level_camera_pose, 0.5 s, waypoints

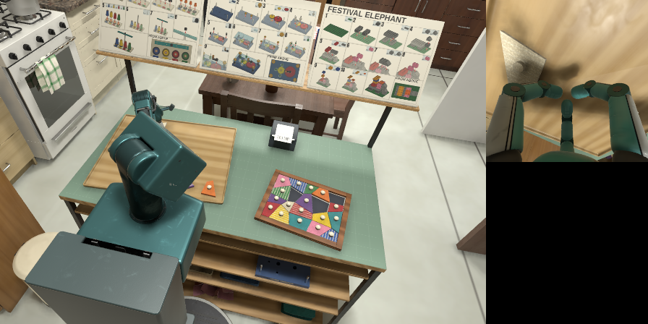R -317 918 1038, 0 100 0, 0 0 -100, 16, tips 0 -17 136, 14 8 136, -14 8 136. Base. Camera 965, 5 71 70, 100 -8 0
R421730510500600500500500400016t500500500i500500500m500500500 B500500500

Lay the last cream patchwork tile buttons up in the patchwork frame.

R423729522502597523494523403012t500502499i499499500m501499500 B501500500
